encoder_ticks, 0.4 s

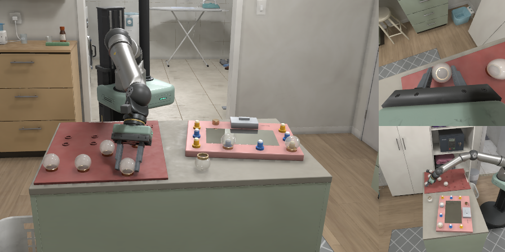R joints 41 67 28 51 -60 36 -130, 751 -447 32, 44 -47 -76, -73 -69 0, 46. Torso joints 501. Base. Camera 1679 -988 563, -72 60 -35, 63 78 3
2509,2811,2367,2624,1361,2455,573,46,501,0,0,2048

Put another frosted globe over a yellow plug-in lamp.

2510,2800,2373,2624,1368,2465,565,33,502,0,0,2048
